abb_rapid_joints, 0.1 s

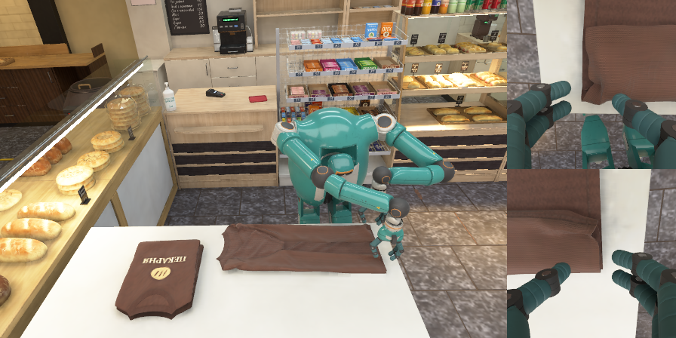R joints 92 3 -62 37 73 -93 -32, 538 65 907, -2 -5 -100, 14 99 -5, 42, tips 0 -30 145, 12 28 146, -12 29 147. L joints 65 46 -57 124 -105 98 -11, 339 94 905, 1 -5 -100, -13 -99 5, 41, tips 0 30 145, 12 -29 147, -12 -28 147. Torso joints 486. Base. Camera 1409 -472 1910, -84 5 -54, 9 99 -5
T_ROB_R: MoveAbsJ [91.6,3.2,-61.9,36.5,73.1,-92.7,-32.2], vmax, fine, tool0;
T_ROB_R: g_MoveTo 41.7;
T_ROB_R: Set_thumb [0.0,-30.1,145.4];
T_ROB_R: Set_index [11.5,28.5,146.5];
T_ROB_R: Set_middle [-11.5,28.9,146.9];
T_ROB_L: MoveAbsJ [65.4,45.6,-57.3,123.9,-105.1,97.6,-11.5], vmax, fine, tool0;
T_ROB_L: g_MoveTo 41.2;
T_ROB_L: Set_thumb [0.0,29.8,145.1];
T_ROB_L: Set_index [11.5,-28.6,146.5];
T_ROB_L: Set_middle [-11.5,-28.4,146.8];
Set_torso [485.6];
Set_base [0.0,0.0,0.0];

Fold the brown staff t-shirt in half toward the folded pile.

T_ROB_R: MoveAbsJ [91.0,3.4,-61.9,36.8,73.0,-92.4,-32.2], vmax, fine, tool0;
T_ROB_R: g_MoveTo 41.9;
T_ROB_R: Set_thumb [0.0,-29.5,145.4];
T_ROB_R: Set_index [11.5,27.8,146.4];
T_ROB_R: Set_middle [-11.5,28.4,146.8];
T_ROB_L: MoveAbsJ [65.1,45.4,-57.7,123.8,-105.9,97.3,-11.5], vmax, fine, tool0;
T_ROB_L: g_MoveTo 41.8;
T_ROB_L: Set_thumb [0.0,30.1,145.2];
T_ROB_L: Set_index [11.5,-29.0,146.6];
T_ROB_L: Set_middle [-11.5,-28.8,146.8];
Set_base [0.1,-0.1,0.0];
